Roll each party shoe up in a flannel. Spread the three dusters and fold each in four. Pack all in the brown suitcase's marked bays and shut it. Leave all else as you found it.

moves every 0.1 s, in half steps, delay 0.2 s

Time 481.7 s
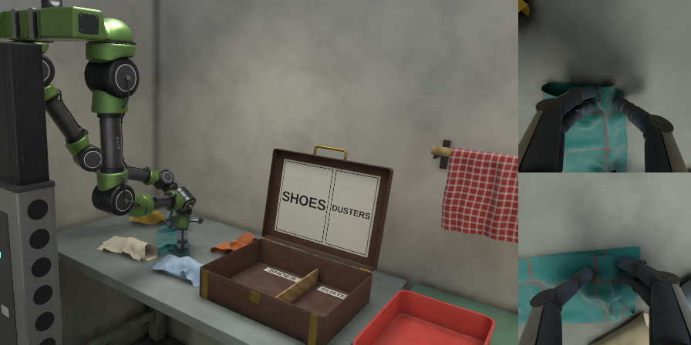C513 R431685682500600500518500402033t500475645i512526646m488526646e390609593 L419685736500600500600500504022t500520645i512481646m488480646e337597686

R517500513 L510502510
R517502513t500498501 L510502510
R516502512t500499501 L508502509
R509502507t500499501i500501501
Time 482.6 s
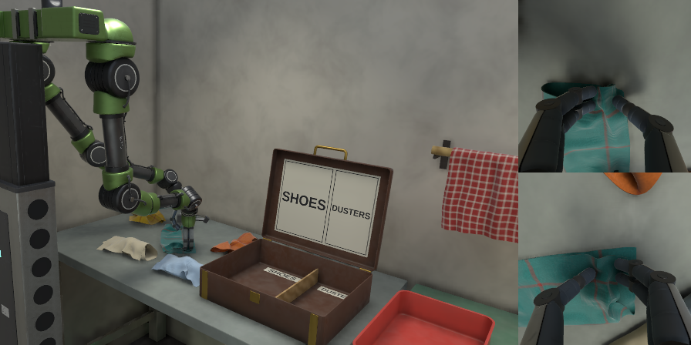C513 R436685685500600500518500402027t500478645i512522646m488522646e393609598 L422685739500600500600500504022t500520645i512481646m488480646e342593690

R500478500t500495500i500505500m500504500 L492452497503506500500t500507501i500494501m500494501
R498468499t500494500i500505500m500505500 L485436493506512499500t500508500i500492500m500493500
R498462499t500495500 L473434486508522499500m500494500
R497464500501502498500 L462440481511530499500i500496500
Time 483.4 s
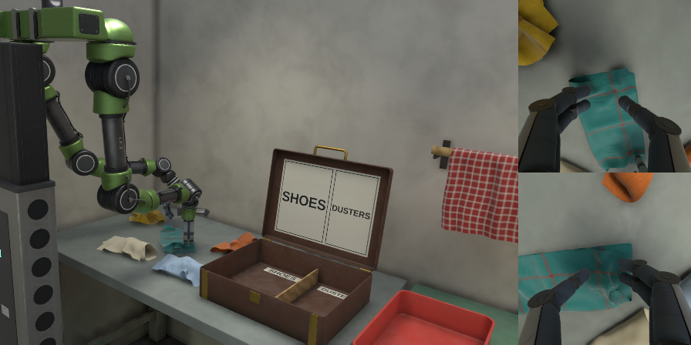C513 R436677686500600500517500401039t500471645i512527646m488528646e392609597 L416670736503600507599499484039t500529645i512472647m488472647e331601682

R498472522501500496500 L454462477514540495500
R499472524501500496500 L456462476514540495500
R499474527501500496500 L458464475514540495500
R499476527501500496500 L461468475512540494500
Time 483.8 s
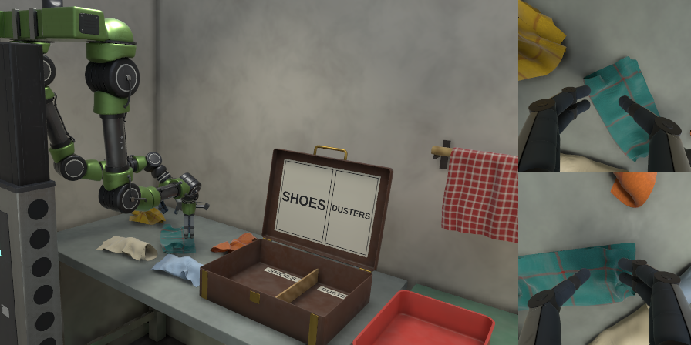C513 R436672690503600501517500401039t500471645i512527646m488528646e393609598 L408663732508599515592498461040t500529645i512472647m488472646e322605676

R498476526501500496500 L467476474512540494500
R500476526502502494500 L468480473509540495500
R499476527502502494500 L474484472508540493500
R499476527 L475488470506540492500
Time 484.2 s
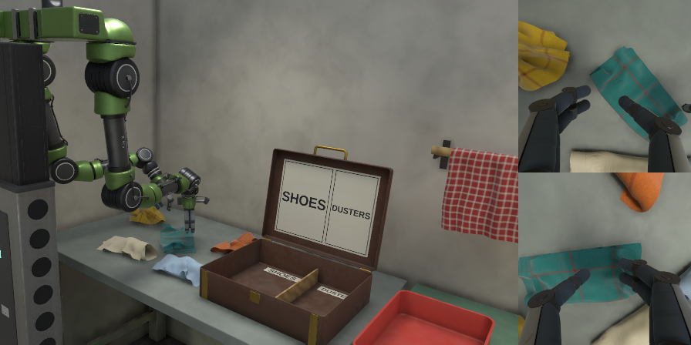C513 R437668695505600501517500401039t500471645i512527646m488528646e394608601 L402658728516597519580499440040t500529645i512472647m488472646e315607671

R499476527501500496500 L478492470506540492500
R500476526501500496500 L478492470506540492500
R500476526502500494500 L480494470505540491500
R499476524502500494500 L480494470505540491500
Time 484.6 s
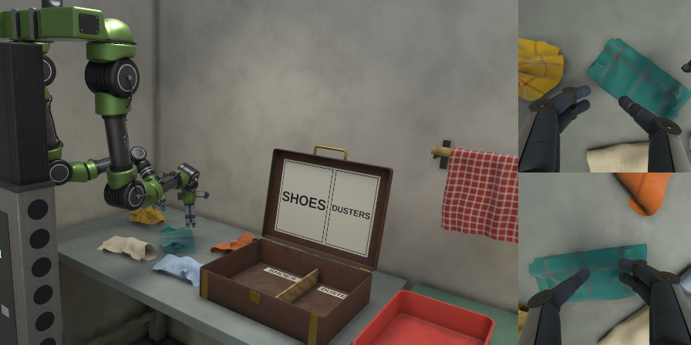C513 R437664700508600502516500401039t500471645i512527646m488528646e396608604 L398656723525595519563499422040t500529645i512472647m488472646e311608668

R499476524 L482496468505540491500
R500474526501500496500 L480496470506542492500
R499474527501500496500 L482496468506542492500
R499476524499502494500 L482494471505540491500
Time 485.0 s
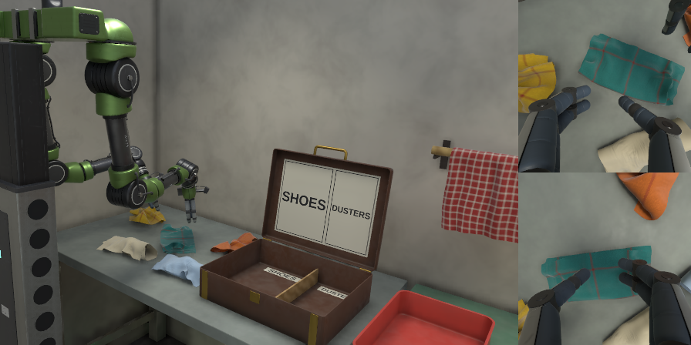C513 R437660704511599502516501401039t500471645i512527646m488528646e397608607 L395655718534593514542498409040t500529645i512472647m488472646e308608665

R498480522 L484496475503534492500
R499484517501500496500 L487496480502526494500
L493498487502516497500
R499496502501500498500
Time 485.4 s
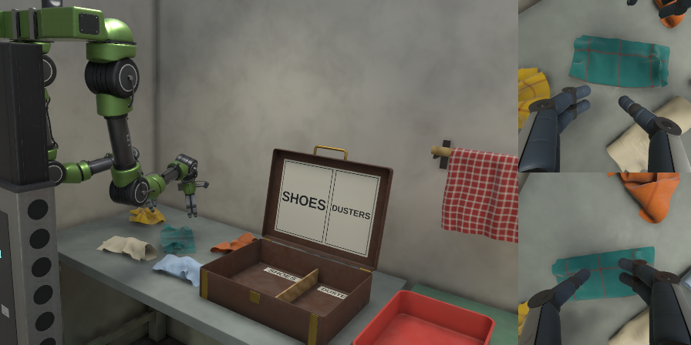C513 R437656709514599502515500401039t500471645i512527646m488528646e398607611 L393654713542591508521500402040t500529645i512472647m488472646e306608664

hold
hold
hold
R497506500499500504500t500499500i500502500m500501500 L505506496500498503500t500501500i500499500m500499500
R496514502498498506500 L514514495499498507500
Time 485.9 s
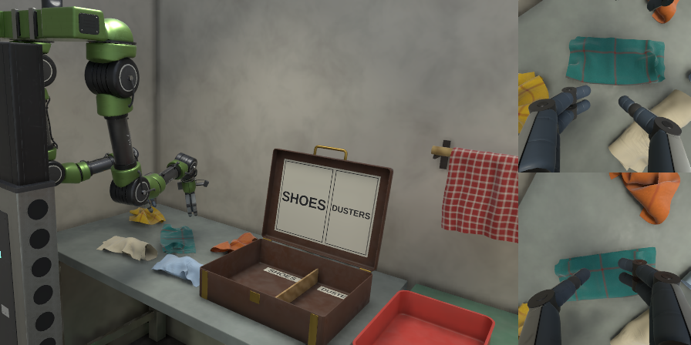C513 R437655709515599503516500401039t500471645i512527646m488528646e398607611 L392654712543590507516500401040t500529645i512472647m488472646e306608663

R495528506496496512500 L525526491499498512500
R495536506495496514500 L531534489499496514500
R494542508495496516500 L534540488499496517500
R492544507494496518500 L535542487499496517500
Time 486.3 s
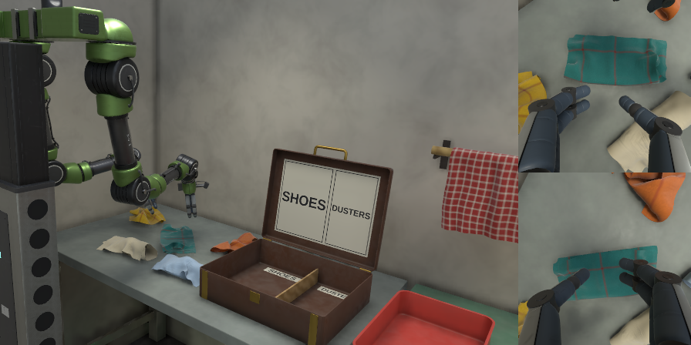C513 R436658710512599501517499401041t500470645i512529646m488528646e399607613 L394657712540592507516500401041t500529645i512472647m488471647e307608665

R492544507494496518500 L535540487499496517500
R491544505495496516500 L534540486499496517500
R491544505496496515500 L535542487499496517500
R491544505496498515500 L533544487499496517500
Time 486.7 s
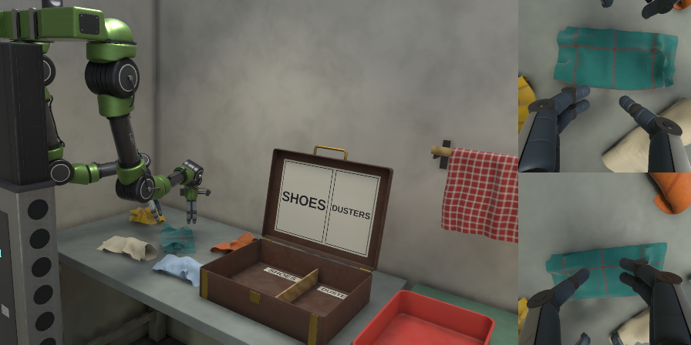C513 R435666711501600498519497402042t500470645i512529646m488528646e401605617 L400664710530595507519502402041t500530645i512471647m488471647e313607668

R492544504496498512500 L529546489501496516500
R493544502497498510500 L525548491500496513500
R493546499497498508500 L519550495500498510500
R491544498498500506500 L514552498
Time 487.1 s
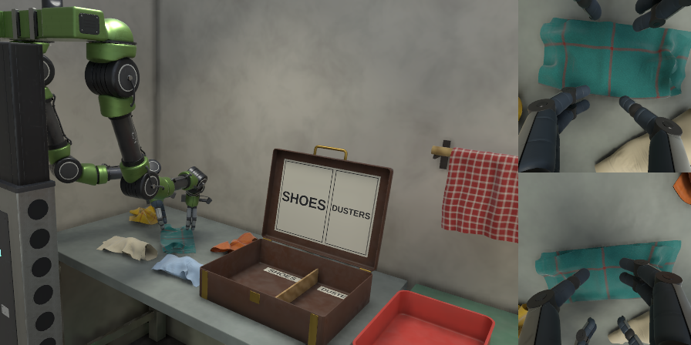C513 R434673713492600495521496402042t500470645i512529646m488528646e404604621 L406672708519598508521503402041t500530645i512471647m488471647e321606672

R492538497 L508544499499500504500
R494528498 L506534499
R496514499 L501518498
hold
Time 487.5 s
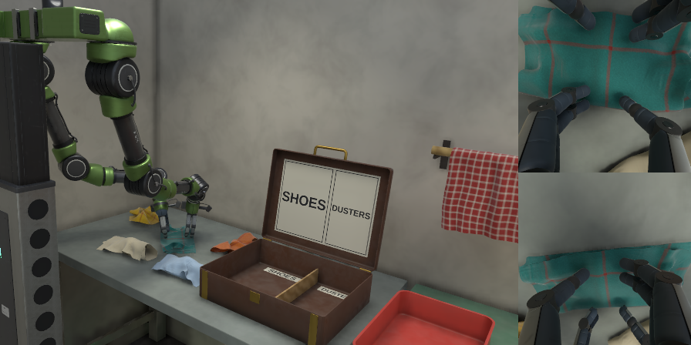C513 R432681713488599493522495402042t500470645i512529646m488528646e406602624 L409681708514599507522504402041t500530645i512471647m488471647e326604675

L498500499
hold
hold
R498500499
R498502499 L500502500
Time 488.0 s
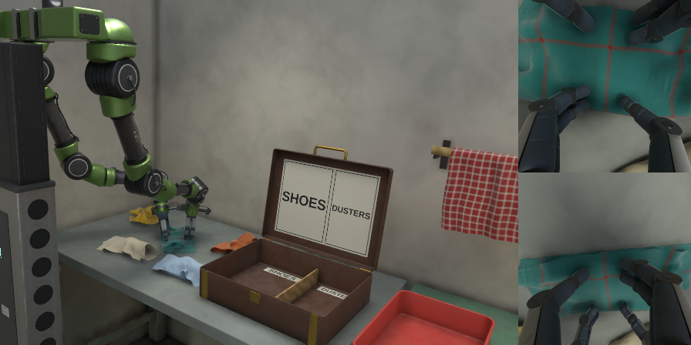C513 R432683713488599493522496402042t500470645i512529646m488528646e406602625 L409684707514599507522504402041t500530645i512471647m488471647e328603676

R498504499 L500504500
R498506499 L500506500
R498506499 L498506499
R497506498 L498506499
R497506498 L500506500
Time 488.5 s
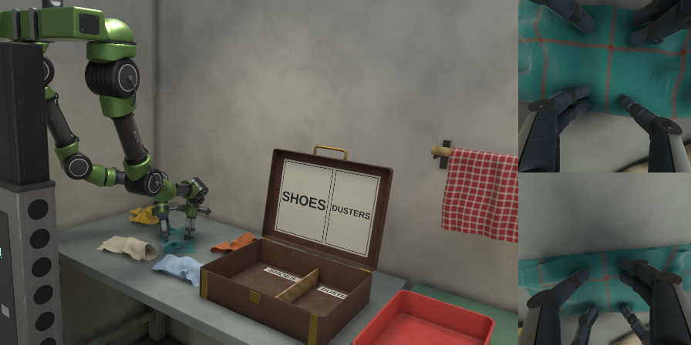C513 R432684713488599493522496402042t500470645i512529646m488528646e406602625 L409684708514599507522504402041t500530645i512471647m488471647e328603676

R498508496 L500508500
Lt500501501
Ri500500501 L498506499
R498506496499500502500 Lt500502501
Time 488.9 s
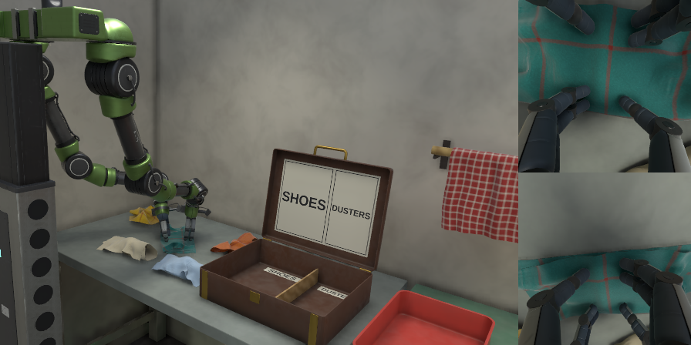C513 R432685713489599494522496402041t500470645i512529646m488528646e406602625 L409685708514599507522504402041t500529645i512471647m488471646e329603676

Rt500499501
Lm500499500
hold
R498506496 L498504499
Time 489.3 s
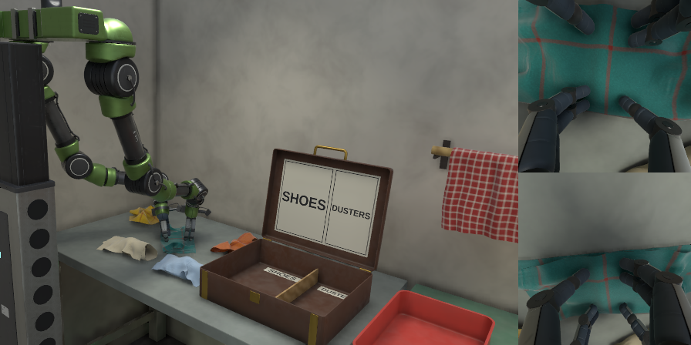C513 R432685713488599493521496402041t500470645i512529646m488528646e406602626 L409685708514599507522504402041t500529645i512471647m488471646e329603677

Lt500503501m500499501
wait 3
R498504496 L497506498497500500500
L497506498494500501500m500499500
L498506499493500499500
R497506498i500500501 Lt500502501
hold
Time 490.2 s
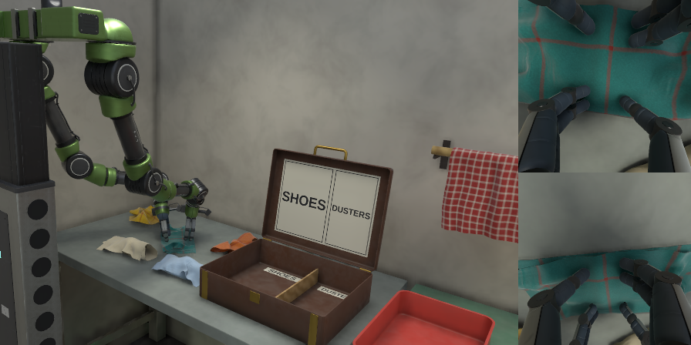C513 R432685713488599493521496402041t500470646i512529647m488528646e406602625 L409685708514599505522502402042t500530646i512471647m488471647e329603677

Rt500498500
R498506496 L497504498
R498504496 Lt500501500
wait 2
Ri500498500 Lt500499500i500501500
